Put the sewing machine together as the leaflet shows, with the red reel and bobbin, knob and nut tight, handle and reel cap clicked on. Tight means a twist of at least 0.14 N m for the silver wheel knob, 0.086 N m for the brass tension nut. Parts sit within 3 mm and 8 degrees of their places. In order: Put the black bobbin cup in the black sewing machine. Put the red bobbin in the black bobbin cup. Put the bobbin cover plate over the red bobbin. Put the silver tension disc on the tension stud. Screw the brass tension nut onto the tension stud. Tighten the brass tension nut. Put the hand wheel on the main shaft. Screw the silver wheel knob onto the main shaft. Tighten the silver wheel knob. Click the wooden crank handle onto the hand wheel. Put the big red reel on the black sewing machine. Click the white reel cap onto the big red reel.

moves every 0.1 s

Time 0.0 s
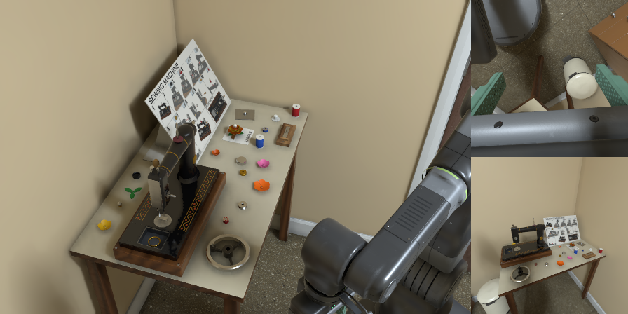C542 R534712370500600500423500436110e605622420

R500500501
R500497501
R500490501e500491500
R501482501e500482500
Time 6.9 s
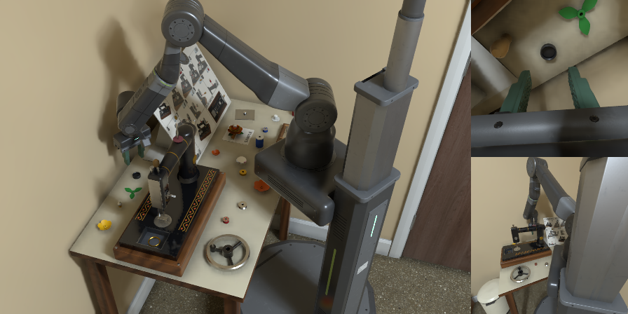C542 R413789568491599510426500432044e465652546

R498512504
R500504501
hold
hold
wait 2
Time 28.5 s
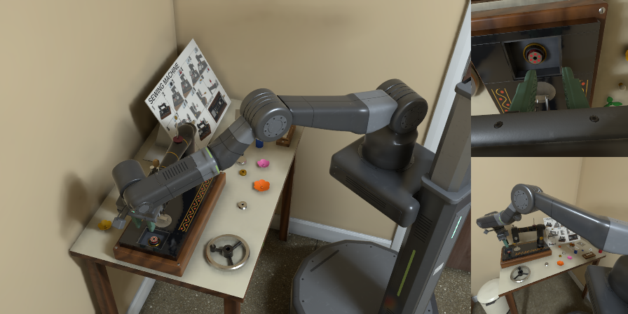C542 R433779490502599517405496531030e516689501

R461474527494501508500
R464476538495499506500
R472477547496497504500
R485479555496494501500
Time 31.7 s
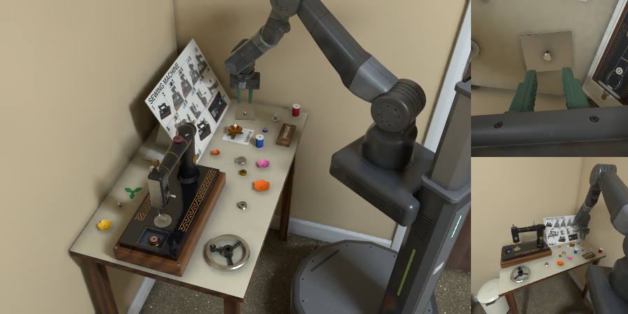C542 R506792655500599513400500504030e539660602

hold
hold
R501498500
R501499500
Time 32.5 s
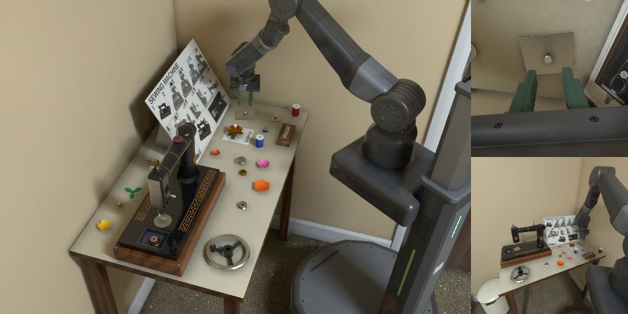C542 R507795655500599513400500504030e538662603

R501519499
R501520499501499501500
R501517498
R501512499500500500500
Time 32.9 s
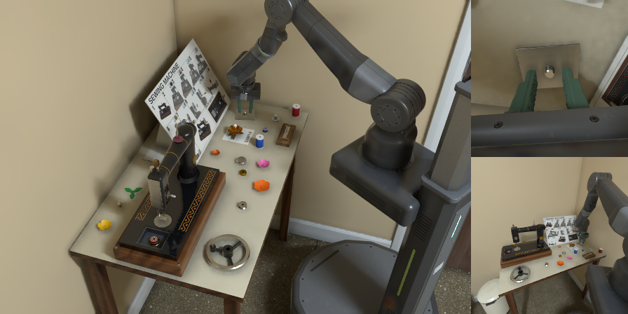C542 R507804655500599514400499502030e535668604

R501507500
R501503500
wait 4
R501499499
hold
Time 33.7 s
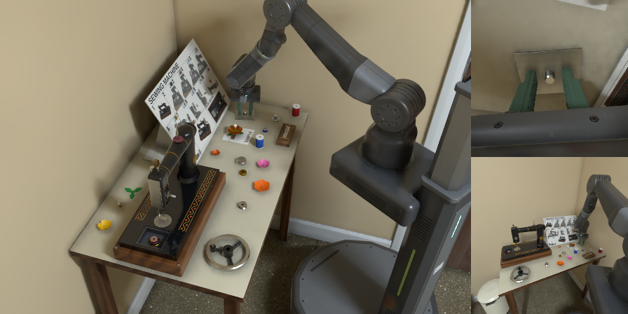C542 R507806655500599514400500503030e534670605

hold
R500499499
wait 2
R501499500500500500470
hold
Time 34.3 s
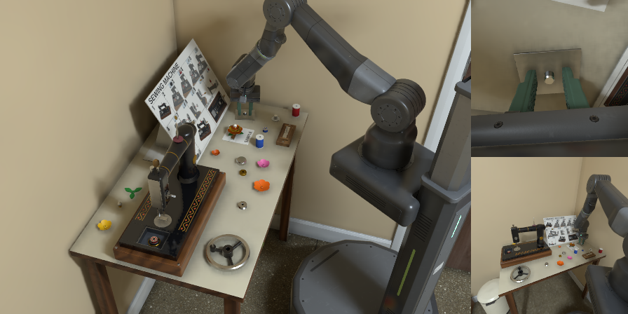C542 R507806655500599514400500503030e534670605

hold
R501500499
hold
hold
R501497499
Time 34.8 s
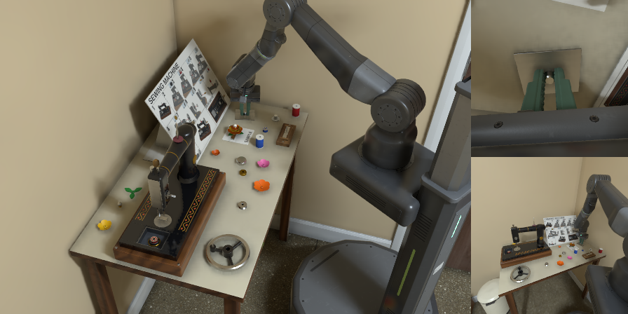C542 R507806655500599514400500503012e534670605

R501492499
R500483498
R500474495
R499468487500499500500
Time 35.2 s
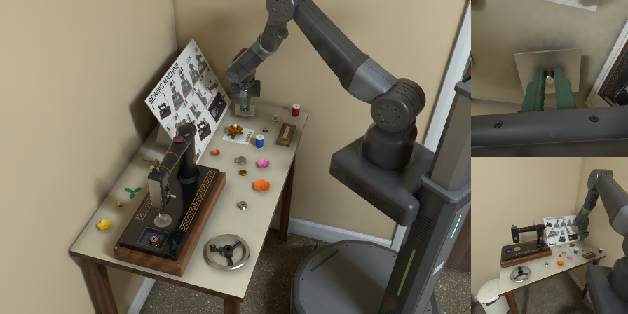C542 R507797653500599514400500502012e536665603

R498466475
R496469462500498499500
R494475450499497499500
R493480442499496499500
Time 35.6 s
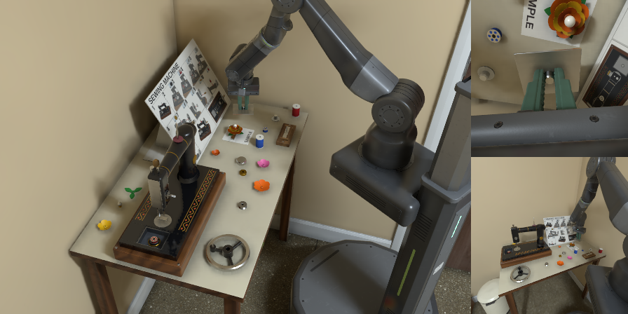C542 R504785635500599513400501499012e538651590

R493483438499496498500
R493486436499495498500
R493489436499495499500
R493491436499494499500
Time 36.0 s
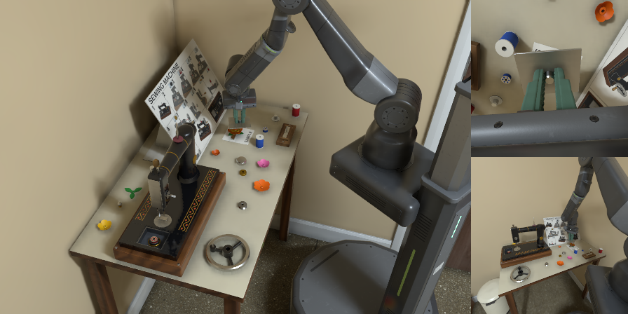C542 R501780606502599513400503491012e536643572

R492492435500494498500
R492494435500493498500
R491495436500493499500
R490496437500493499500
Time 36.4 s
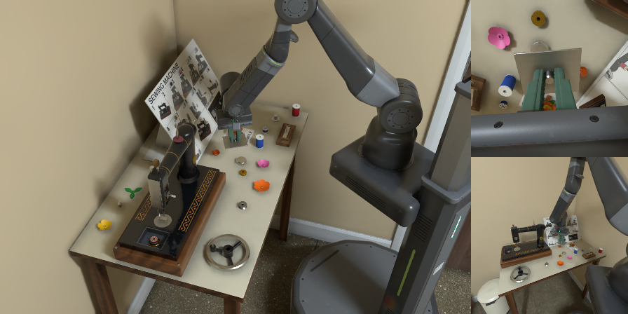C542 R497777578503599514402506481012e535639553

R489496436501493499500
R488496436501493499500
R487496437502493499500
R485497438502494500500
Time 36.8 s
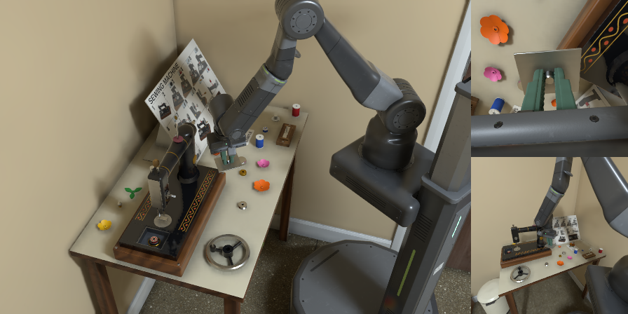C542 R491776550503598518405508471012e536639534

R483498438502495500500
R481498438502496500500
R479498439502497501500
R477498441502499502500
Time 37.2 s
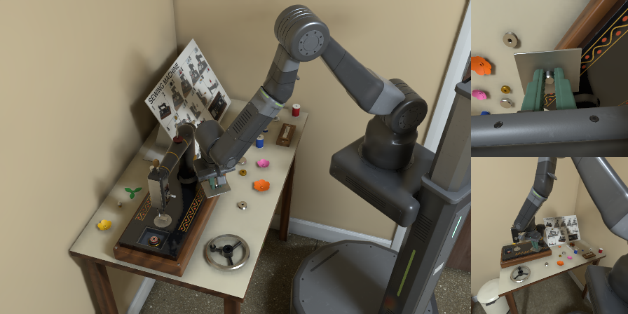C542 R482776522501598522406509466012e536643516

R474499442502502502500
R469501444501505503500
R465502448501509503500
R460503454500514504500
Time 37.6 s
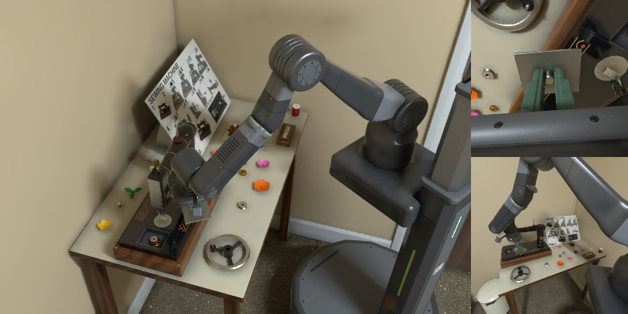C542 R467776498500597524403506477012e533654502

R455504461498519504500
R453505472497522504500
R453505483495525504500
R459505493494524504500
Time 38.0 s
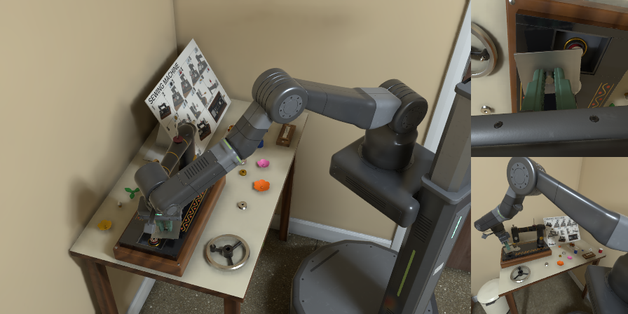C542 R447779486503598519401501512012e524673497

R469505500495519503500
R480504503496512502500
R490504502498506501500
hold
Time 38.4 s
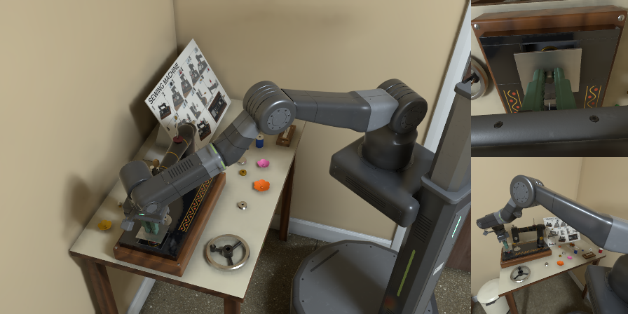C542 R439781487504599514404500527012e519683499

R500500501
hold
hold
R501499500500501500500
hold
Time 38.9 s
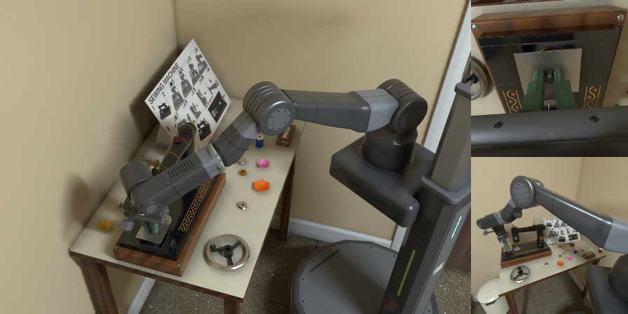C542 R439782487503599514404499527012e518684500

hold
R501501501
R501505501500500499500
R501509501
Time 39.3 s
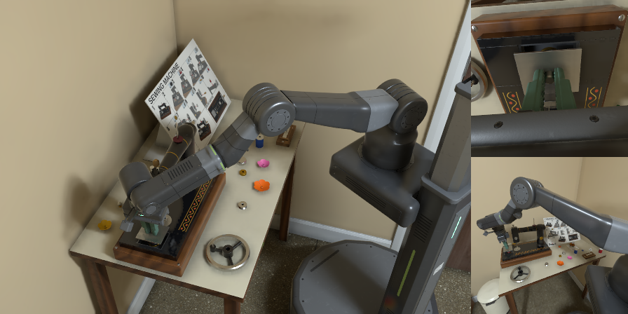C542 R439783487504599514404500528012e518685499

R500511501500501499500
R500509501500501499500
R501508501
R501504500
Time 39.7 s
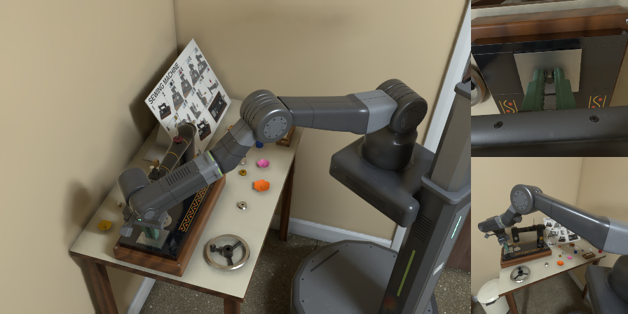C542 R439788487506599514404502529012e517689499

R501502500
hold
hold
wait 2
R502500500500500500532
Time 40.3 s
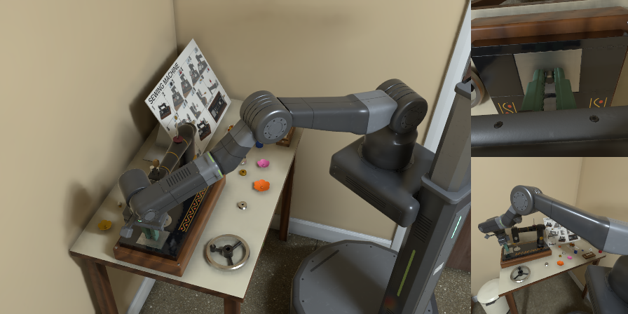C542 R439788487506599514404501529012e517690499

hold
hold
R501499500
hold
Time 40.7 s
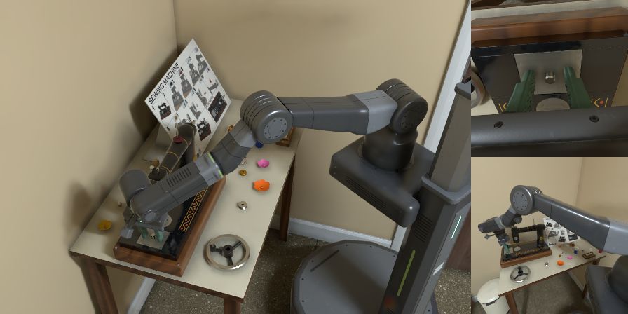C542 R439788487506599514404501529044e517690499

hold
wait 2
R501497501
R501493501
R503487500501499500500
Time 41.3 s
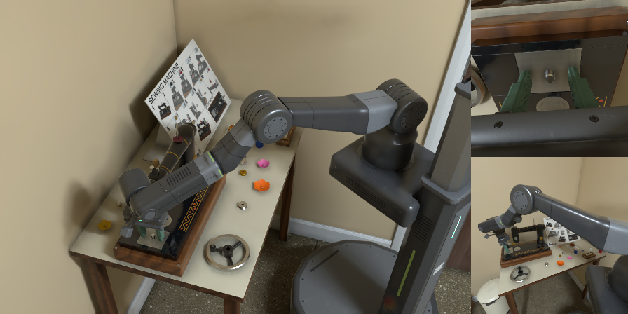C542 R439788487506599514404501529044e517689499

R506482499502496500500
R514481498503491499500
R525484498504485499500
R537489502504479498500
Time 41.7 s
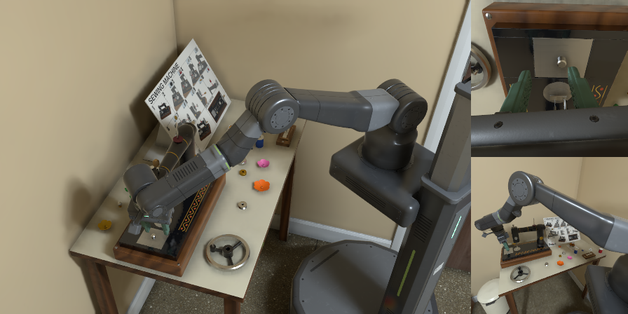C542 R445780486504598519401501516044e521679497

R547495508504474497500
R552500518502473497500
R554502527499475497500
R553504537496481497500
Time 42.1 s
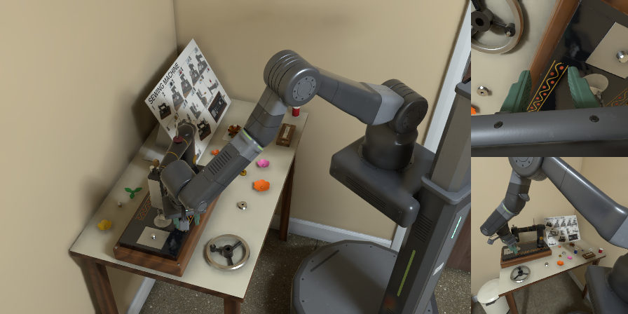C542 R467780493500598522403505476044e531659499

R550505543494488497500
R546506547493495498500
R544507549492500499500
R541510549491504500500
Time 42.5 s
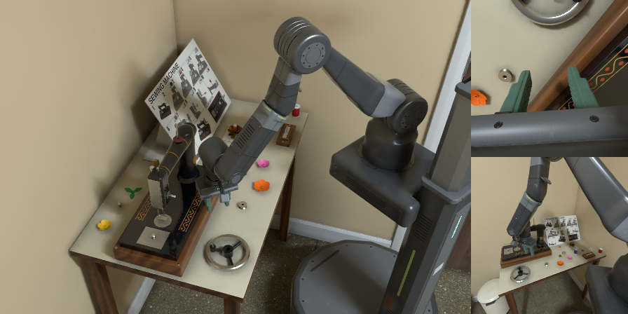C542 R487783513500599511406504465044e536646511

R538513548492507500500
R533514542494508500500
R526515532496507500500
R517514521497505500500
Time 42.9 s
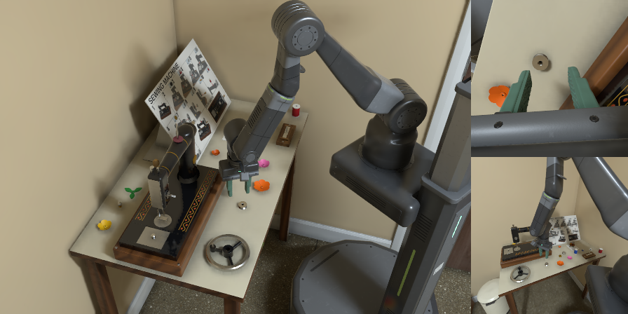C542 R500788530500600502403500474044e533644523

R509510511499503500500
R505506505
hold
hold
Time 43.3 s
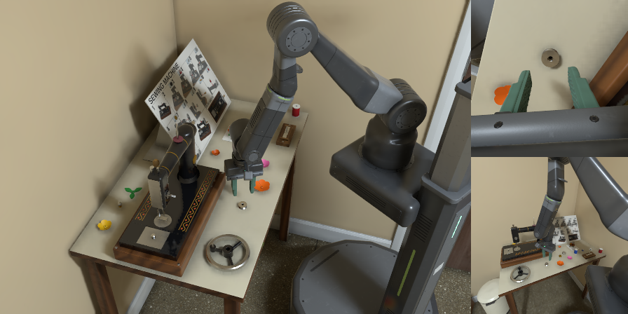C542 R504792535500600500403500478044e531646524

hold
R500502500
R500506500
R500512500
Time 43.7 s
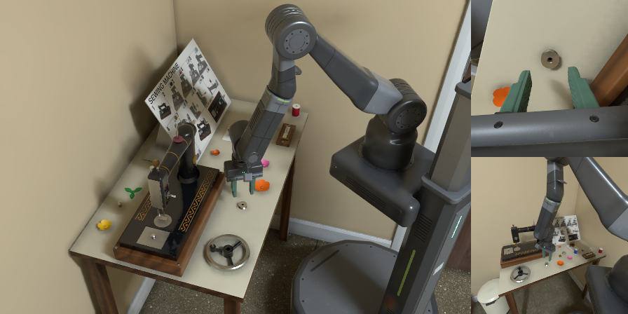C542 R504794535500600500403500478044e530647524

R500517499
R501521499
R501522500
R501519500
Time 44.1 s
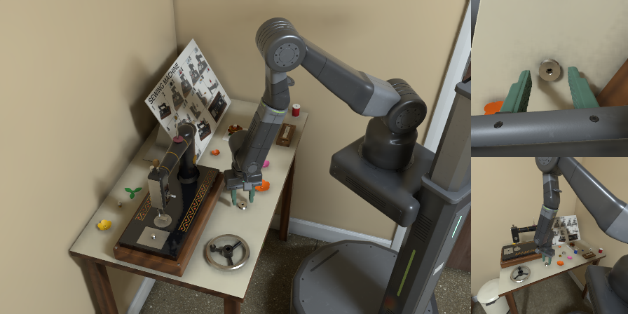C542 R504804534500600500403500478044e525654523

R501514500
R501508500
R501503500
hold
hold
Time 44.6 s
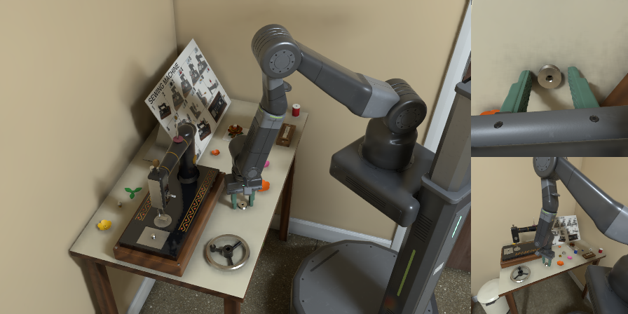C542 R503807534500600500403500478044e522658522

R500500500499500500494
hold
R501499501
hold
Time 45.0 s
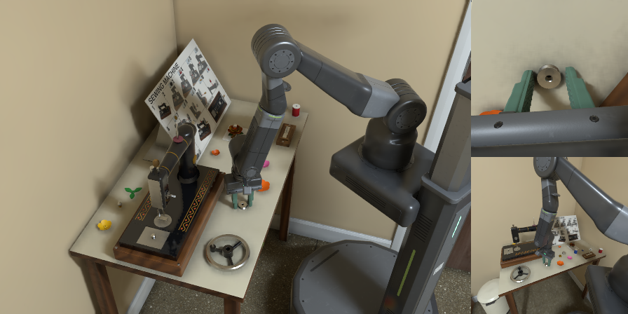C542 R503807534500600499403500478038e522658522

R501499500500500500494
hold
R501500500500500501494
hold
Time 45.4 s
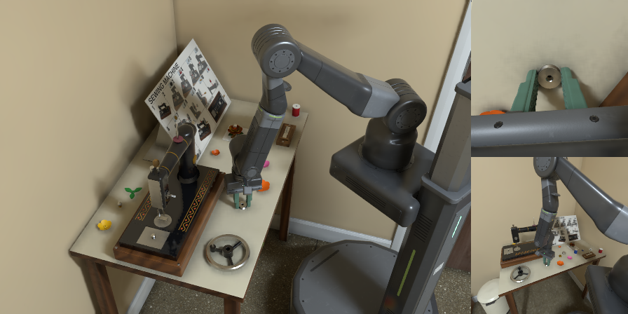C542 R503807534499600500402499478027e522658522

R501500501500500500494
hold
R501497500
R501492500
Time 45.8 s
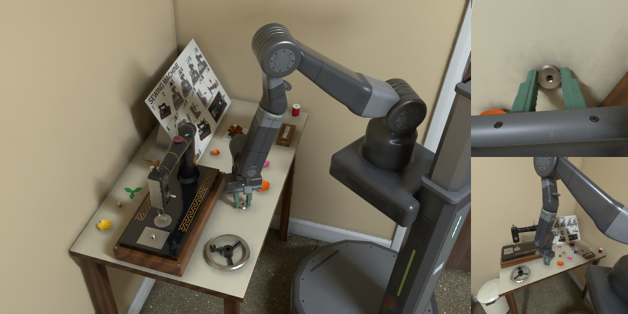C542 R503806534500600500402500478027e523658522

R501484500
R500476500501498500500
R499472499502494500500
R498472498504488500500
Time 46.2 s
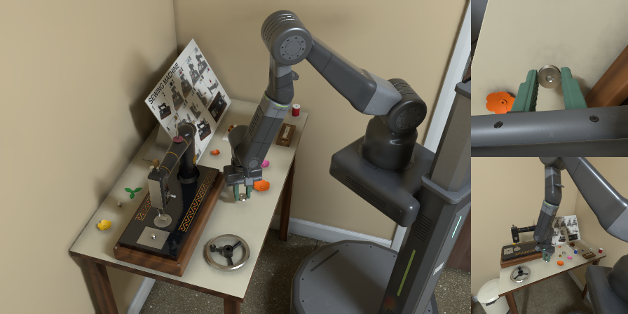C542 R503796534499600502404500471027e528650523

R497475496505481500500
R495481495507475500500
R493485495509471499500
R492487494509470499500
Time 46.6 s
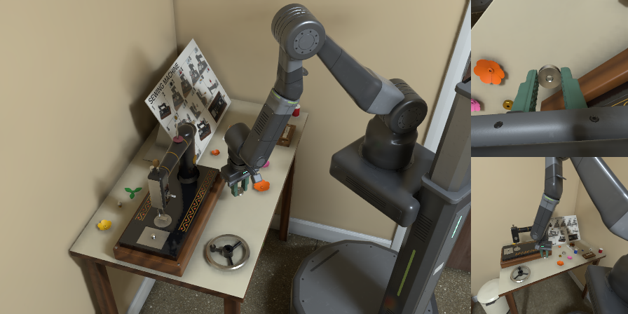C542 R500788532498599513423506437027e534644519

R491489494510470499500
R492490494510469499500
R492491494511469498500
R491491494512470498500
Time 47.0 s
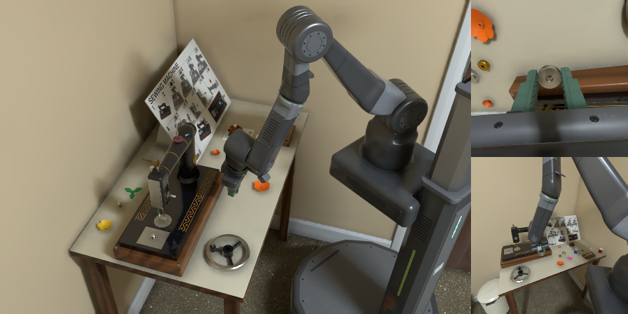C542 R496783529491596526460521411027e537643514

R491492494512471498500
R491493494513471497500
R490493494514471497500
R490493493514471497500
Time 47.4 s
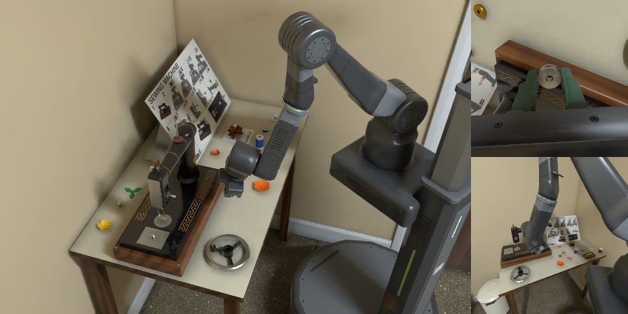C542 R491780526480590539504541409027e538644509

R490493493515472497500
R489493494517473497500
R489493493518473497500
R488493492518473497500
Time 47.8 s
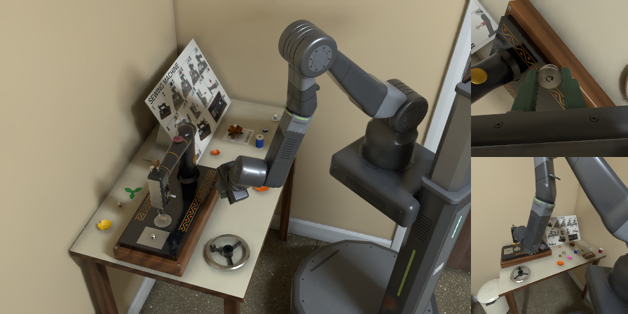C542 R486777522465579550541561432027e538646504

R488493492519474497500
R487493491520475497500
R487492490520475498500
R487491490521476499500
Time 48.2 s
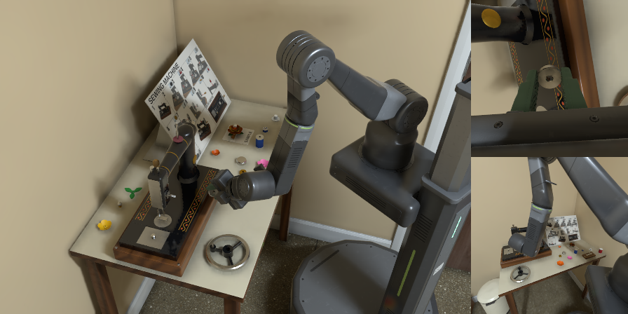C542 R480774518447564556563574474027e537650500

R487490489522476500500
R486490488523477501500
R486489487523478502500
R486489486524479503500
